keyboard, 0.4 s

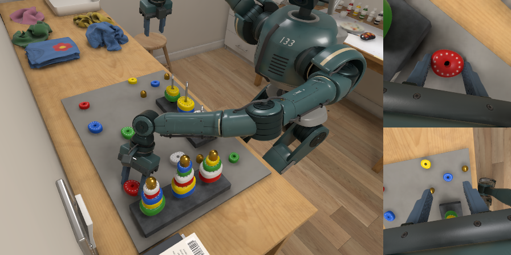R -118 445 1002, -12 98 17, 80 0 60, 54. L -133 676 448, -21 92 -33, -85 0 53, 53. Base. Camera 700, 4 69 72, 100 -6 0

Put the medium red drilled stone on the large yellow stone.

L> d6 r34 w15 e1 x10
